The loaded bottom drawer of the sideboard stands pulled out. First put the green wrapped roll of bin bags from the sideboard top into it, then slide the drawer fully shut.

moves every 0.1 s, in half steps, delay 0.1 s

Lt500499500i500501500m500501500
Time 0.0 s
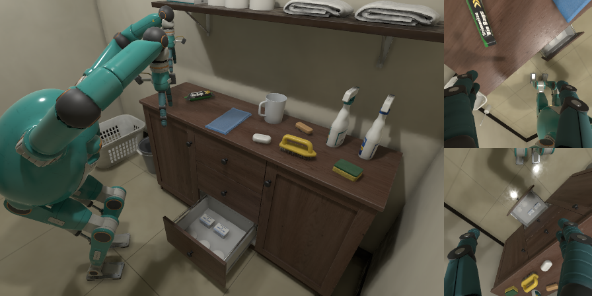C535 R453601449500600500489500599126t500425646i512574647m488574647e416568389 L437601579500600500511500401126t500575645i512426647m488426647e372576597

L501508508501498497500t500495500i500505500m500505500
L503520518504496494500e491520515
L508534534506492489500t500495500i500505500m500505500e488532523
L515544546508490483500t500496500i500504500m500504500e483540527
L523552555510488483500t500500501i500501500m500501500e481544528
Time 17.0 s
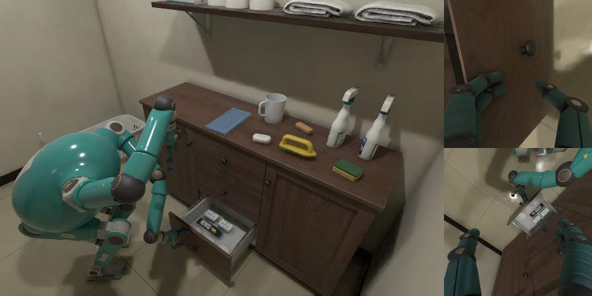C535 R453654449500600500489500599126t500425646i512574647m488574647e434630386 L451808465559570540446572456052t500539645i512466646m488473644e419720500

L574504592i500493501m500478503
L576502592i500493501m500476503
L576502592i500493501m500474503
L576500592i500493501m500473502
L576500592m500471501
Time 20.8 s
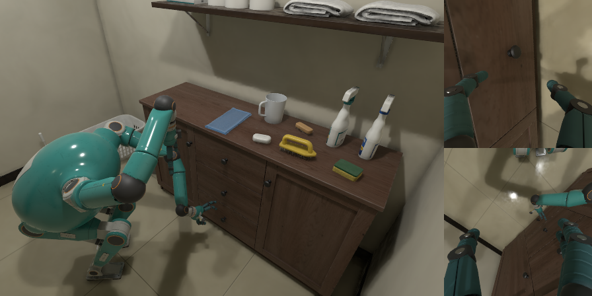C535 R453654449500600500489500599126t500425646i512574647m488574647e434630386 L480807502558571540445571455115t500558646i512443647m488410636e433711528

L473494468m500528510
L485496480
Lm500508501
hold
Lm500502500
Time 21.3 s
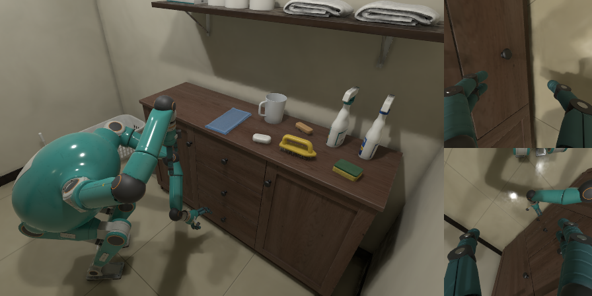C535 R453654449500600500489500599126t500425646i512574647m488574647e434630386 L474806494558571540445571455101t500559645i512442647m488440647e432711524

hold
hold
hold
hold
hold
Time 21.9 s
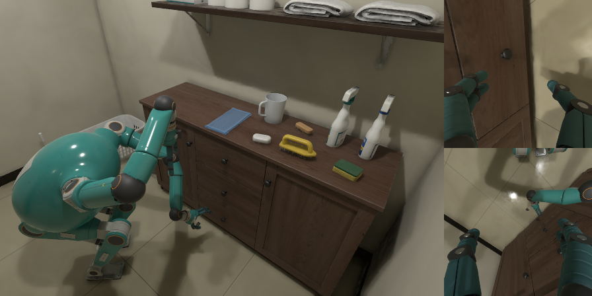C535 R453654449500600500489500599126t500425646i512574647m488574647e434630386 L475806494558571540445571455100t500559645i512442647m488442646e432711524

done
